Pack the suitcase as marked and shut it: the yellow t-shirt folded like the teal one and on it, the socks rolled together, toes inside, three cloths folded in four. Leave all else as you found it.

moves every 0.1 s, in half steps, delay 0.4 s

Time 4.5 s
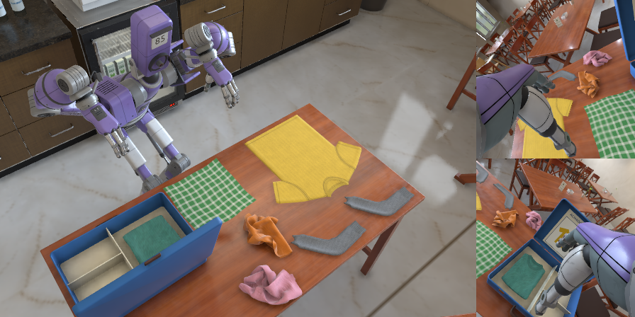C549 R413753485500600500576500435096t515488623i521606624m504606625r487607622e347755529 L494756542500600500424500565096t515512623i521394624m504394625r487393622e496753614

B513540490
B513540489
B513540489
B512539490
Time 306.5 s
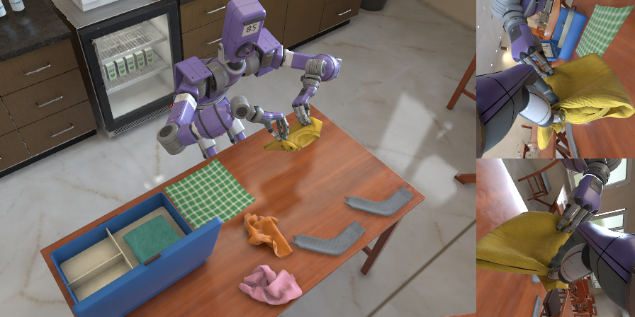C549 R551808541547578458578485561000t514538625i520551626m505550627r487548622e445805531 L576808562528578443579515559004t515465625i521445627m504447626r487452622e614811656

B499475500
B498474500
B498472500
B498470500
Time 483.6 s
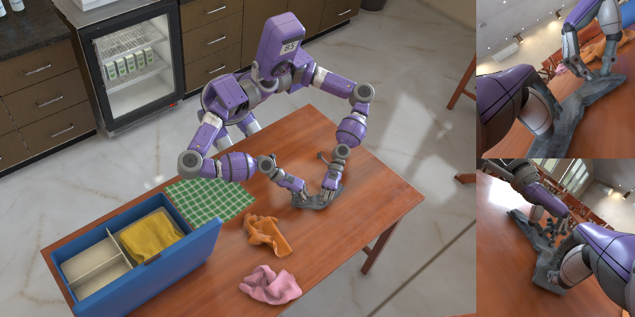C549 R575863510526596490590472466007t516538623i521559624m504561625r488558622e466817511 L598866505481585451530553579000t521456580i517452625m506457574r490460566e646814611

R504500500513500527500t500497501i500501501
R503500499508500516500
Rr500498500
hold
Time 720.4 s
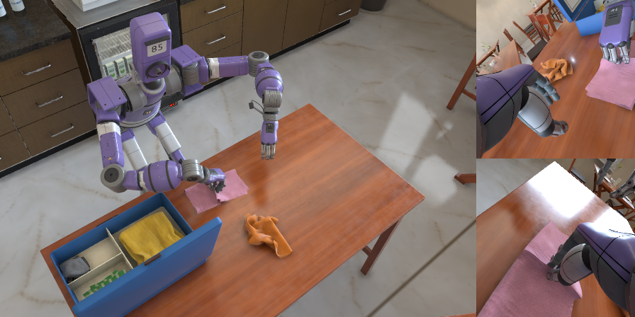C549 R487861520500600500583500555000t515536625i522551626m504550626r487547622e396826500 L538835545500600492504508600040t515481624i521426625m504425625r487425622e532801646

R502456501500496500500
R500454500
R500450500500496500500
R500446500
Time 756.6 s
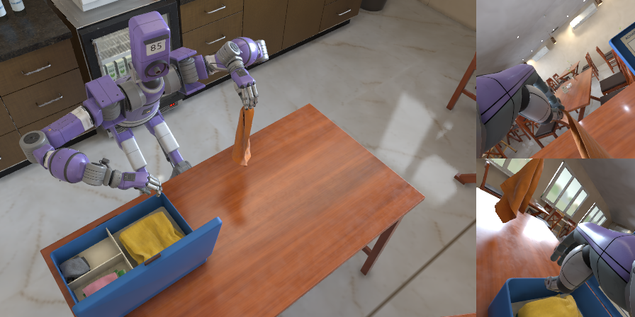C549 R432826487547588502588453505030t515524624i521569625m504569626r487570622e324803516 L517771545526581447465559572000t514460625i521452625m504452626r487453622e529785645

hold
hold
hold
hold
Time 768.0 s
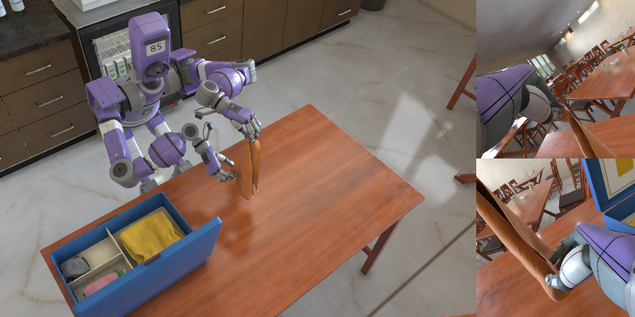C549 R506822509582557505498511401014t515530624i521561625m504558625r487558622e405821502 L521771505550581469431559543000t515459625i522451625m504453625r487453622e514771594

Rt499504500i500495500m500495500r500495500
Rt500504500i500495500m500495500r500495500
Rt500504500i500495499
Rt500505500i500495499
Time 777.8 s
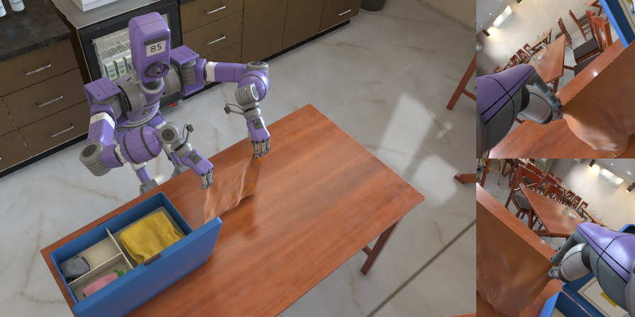C549 R482805483519597485576476439000t514540625i523550626m503548626r487547622e384793496 L527805517509597478461524589000t513459624i522451625m504452626r487453622e530792618

R476518533504500506500 L474518533507500503500e503496520
R474520533504500506500 L474520533507500503500
R476522531506500507500 L476522531507500503500
R476524531506500507500 L476524531507500503500
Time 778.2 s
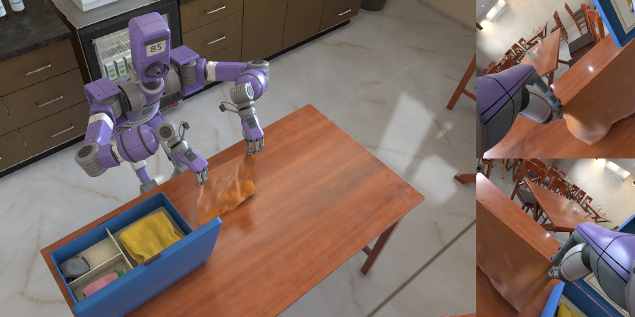C549 R477810491514598488577481439000t514540625i523550626m503548626r487547622e381794495 L521810524508598483461519590000t513459624i522451625m504452626r487453622e531793623

R476526531506500507500 L476526531507500503500
R476526531504500506500 L476526531507500505500
R479526530504500506500 L477526530507500505500
R480528529506500507500 L478528528507500503500
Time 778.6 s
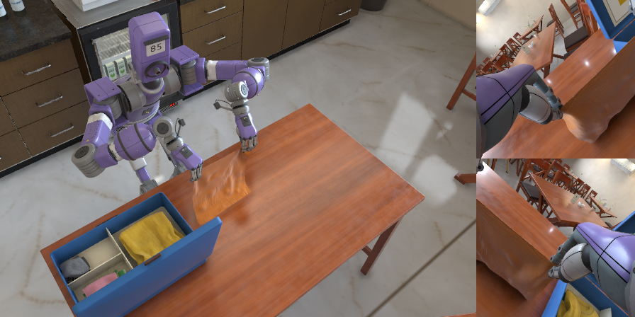C549 R472814497511599491577486438000t514540625i523550626m503548626r487547622e379795495 L516814531506599487461514591000t513459624i522451625m504452626r487453622e531793626

R478530528506500507500e489504500 L478530528507502503500
R478530528506500507500e489502500 L478528528507500503500
R480528529506500507500 L478530528509500504500
R480530529506500507500 L479532526509500504500
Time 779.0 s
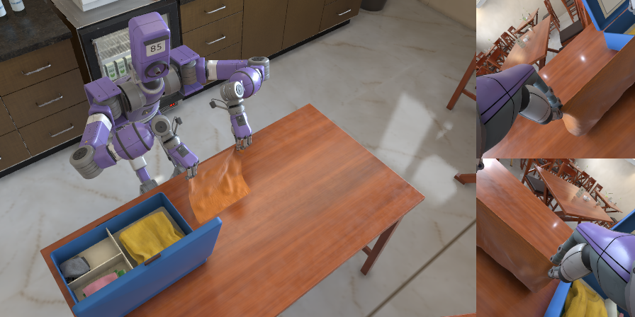C549 R466820505506600495578492437000t514540625i523550626m503548626r487547622e376797495 L510820539503600493460508591000t513459624i522451625m504452626r487453622e532795630

R481532527506500507500 L481532527509500504500
R481534525506500507500 L481532527507500503500
R481534525506498507500 L482534523507500503500e500502511
R482536523504498506500 L483536521509500504500
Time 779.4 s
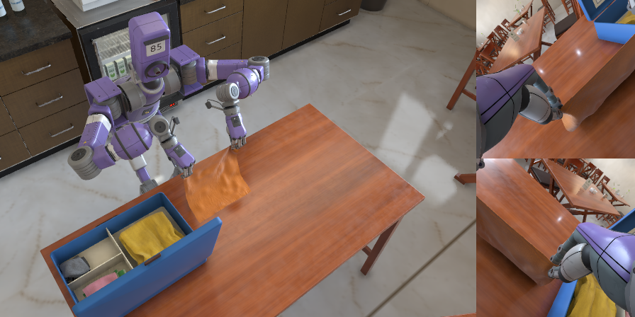C549 R461826511502600499578498437000t514540625i523550626m503548626r487547622e375798495 L506826544501600498460502592000t513459624i522451625m504452626r487453622e532797632

R485538520504500506500 L483536521507500503500
R486538518504500506500 L485538520507500505500
R490530515504500506500 L490532515
R492522510 L492524510504500501500
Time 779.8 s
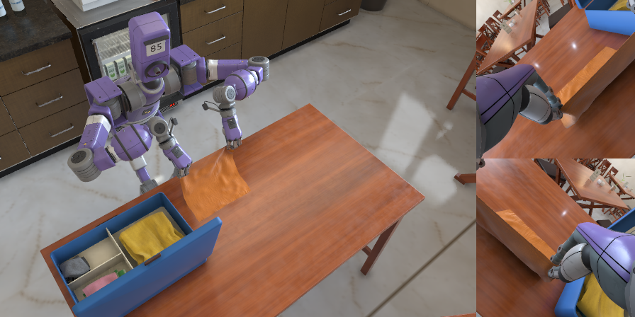C549 R457834517497600503578504438000t514541625i523550626m503548626r487547622e374801495 L501834550499600504460496592000t513459624i522451625m504452626r487453622e532798634

R496512505
R499504502502500501500
L500500500
hold
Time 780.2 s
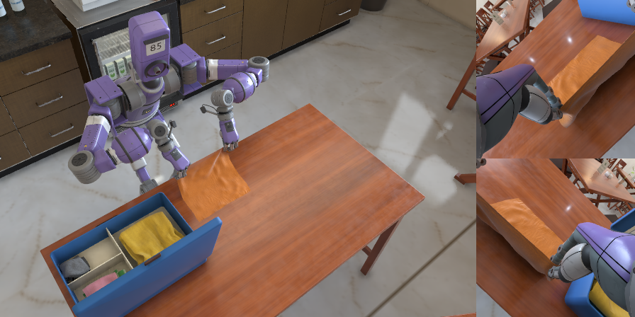C549 R454842521492600506578510438000t514541625i523550626m503548626r487547622e373805495 L498842555496600509460490591000t513459624i522451625m504452626r487453622e532801636

hold
hold
hold
R501500498
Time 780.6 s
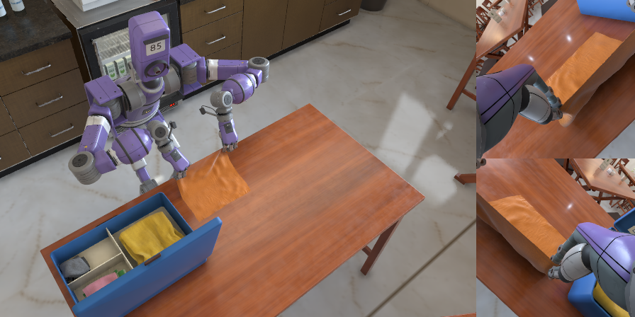C549 R453843521492599507578511438000t514541625i523550626m503548626r487547622e373805495 L497843555496599510460490591000t513459624i522451625m504452626r487453622e532801636

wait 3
R504496491 L506496491
R509490482 L511490483
R514488476 L514488476
R518488473 L518488471
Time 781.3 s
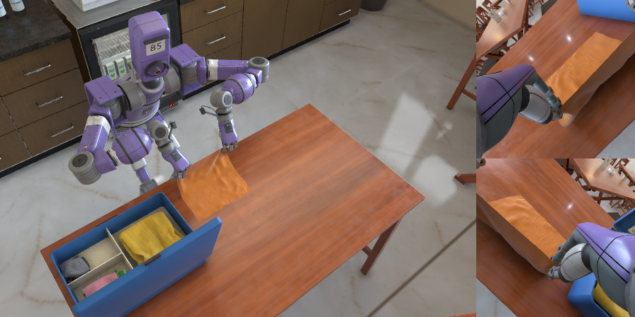C549 R453843521492599507578511438000t514541625i523550626m503548626r487547622e373805495 L497843555496599510460490591000t513459624i522451625m504452626r487453622e532801636

R521492470 L522492468
R519498469498500499500 L520498467
R520504467 L520504467
R521508465 L520506467
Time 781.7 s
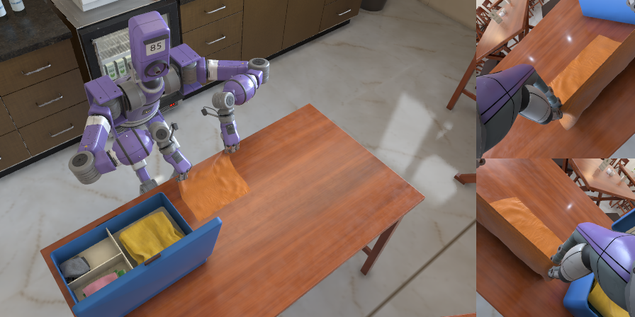C549 R456840516492599507578511438000t514541625i523550626m503548626r487547622e374804495 L501840550496599510460489591000t513459624i522451625m504452626r487453622e532801632

R520508467e504498500 L520508467e500498478
R518510466 L520510467
R517512468 L519512469
R516514470 L516514470
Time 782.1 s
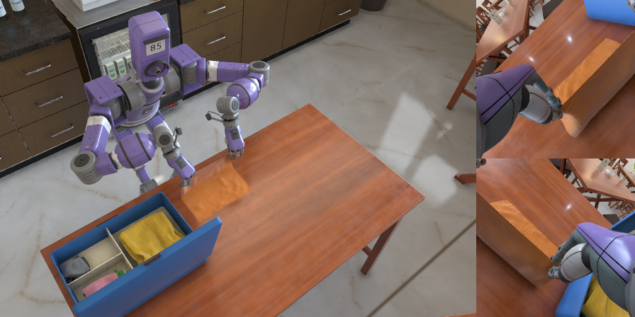C549 R460841510492599506578510438000t514541625i523550626m503548626r487547622e375805495 L505841544496599510460489591000t513459624i522451625m504452626r487453622e532801629

R516516470 L518518471
R516520472 L518522473
R517524474 L515524474
R514526476 L514526476
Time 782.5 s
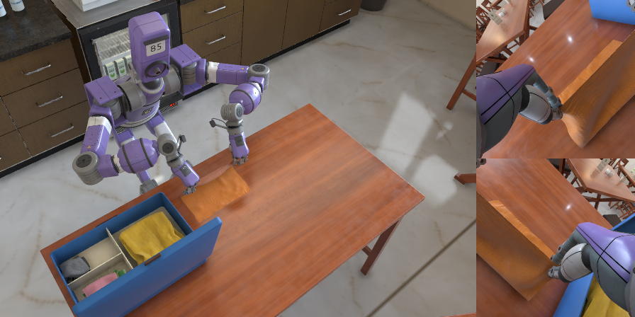C549 R465844502492599506578510438000t514541625i523550626m503548626r487547622e377806495 L509843536495599510460489591000t513459624i522451625m504452626r487453622e531802623

R510522480 L513522479
R508516486 L508516486
R503510493
R501504498 L503502499
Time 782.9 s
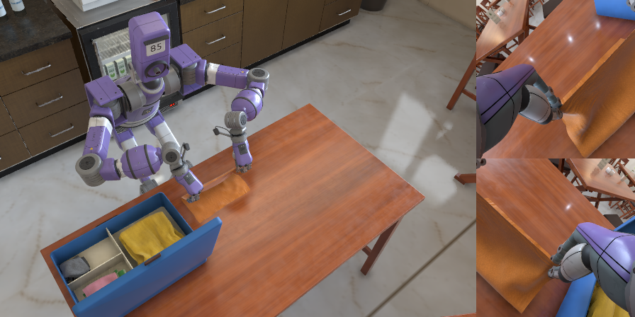C549 R468849496492599506578510438000t514541625i523550626m503548626r487547622e379808495 L513849530496599510460489591000t513459624i522451625m504452626r487453622e531805619

L500500500
hold
hold
R503504497 L503504497
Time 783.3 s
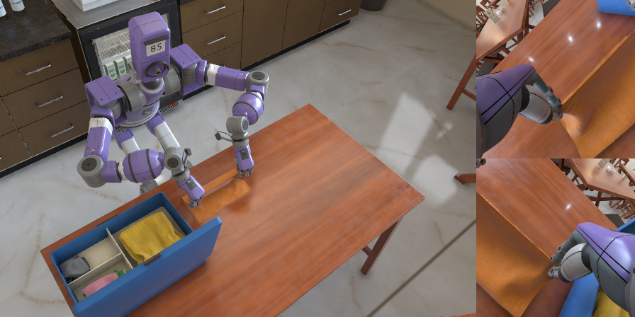C549 R469851494492599506578510438000t514541625i523550626m503548626r487547622e379810495 L514851528496599510460489591000t513459624i522451625m504452626r487453622e531806617

R505510493 L507510492
R506516490 L509516489498500499500
R508520486 L508520486
R510520487499500497500 L510522487
R509520489 L510522487
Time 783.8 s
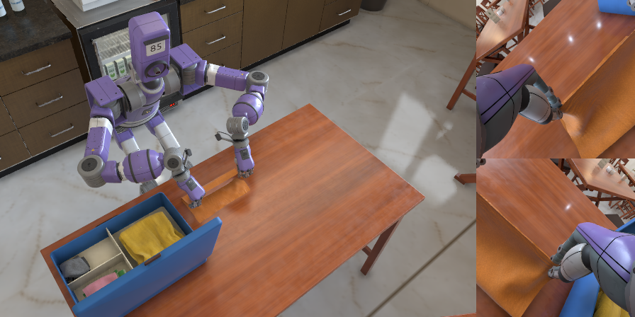C549 R470852493492599506578510438000t514541625i523550626m503548626r487547622e380810495 L515852527496599510460490591000t513459624i522451625m504452626r487453622e530807617

R507522488 L509520489498500499500e499500493
R508522486498500499500e504504501 L509522489496500499500e500504496
R507522488497500497500e502504501 L509522489496500499500
R509522489 L506522490496500499500
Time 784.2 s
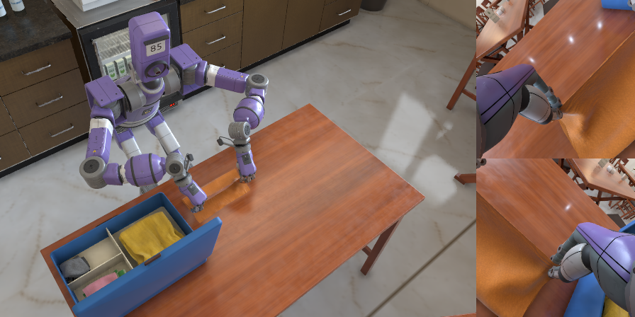C549 R472856491493600506578509438000t514541625i523550626m503548626r487547622e381813495 L517856524496600509460490591000t513459624i522451625m504452626r487453622e530809615

R506524490497500497500 L506524490494502498500
R506522491495500496500 L506522490
R505518493 L507518494496500499500
R502514494499500497500 L503514497
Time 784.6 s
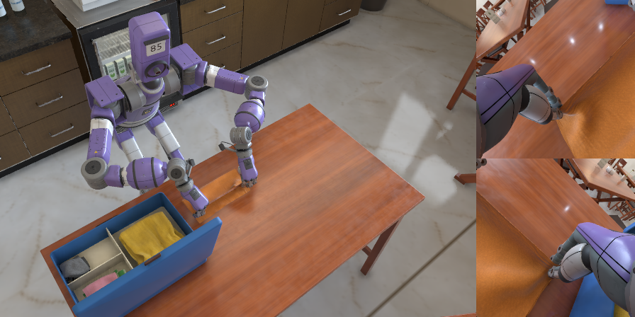C549 R474861488494600504578507438000t514541625i523550626m503548626r487547622e381813496 L518861522497600507460493591000t513459624i522451625m504452626r487453622e530810614

R501510498499500497500
L500502500498500499500
hold
hold
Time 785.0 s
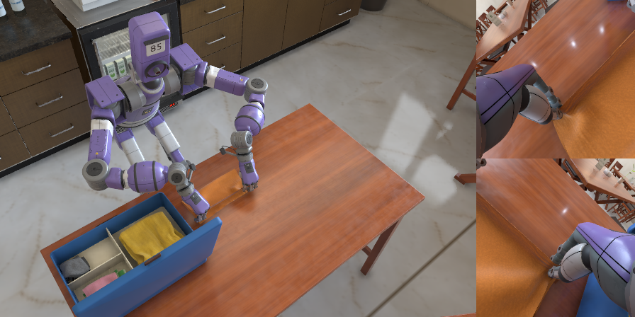C549 R475865486496600502578504438000t514541625i523550626m503548626r487547622e382816496 L520865520498600504461496592000t513459624i522451625m504452626r487453622e529813614

R503498499 L501500496t503488496
R504498495t502507497i498497498m501501498r500505500 L502500494t502493497i499502499m500500498r500496500
R505498493t501496499i499508500m501511500r499514502 L505500493t502505499i500492500m500490499r499486502
R506498496t501488500i499514500m501513500r499516500 L505500493t502512500i499486501m500485499r500484500
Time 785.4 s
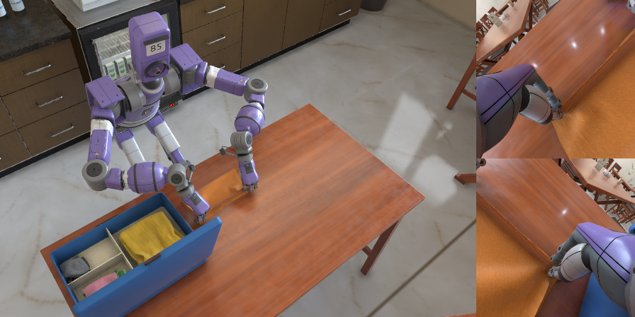C549 R475866486497600502578503438000t514541625i523550626m503548626r487547622e381817496 L520866520499600503461497592000t513459624i522451625m504452626r487453622e529813614

R506498496t501486500i499513499m501516500r501510499 L502498494t502514501i500485501m500485500r501489500
R506498496t500490501m500510500r501507499 L502496494i500489500r501493499
R506496496t500496500m500505499r501504500 L504496495t500504500i500496499m500496500r500496499
R504496495 L504496495
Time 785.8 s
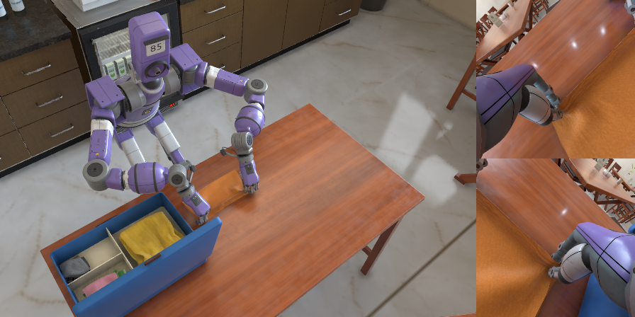C549 R476865485497600502578503438004t515538624i521556626m504556626r486558623e382817496 L520866518498600503461497592003t515462623i521445625m504444625r487442623e529813613

R504494495r500502500 L505492493
R506490496 L503488493r500499500
R506482496 L502484494
R504476495 L502476494
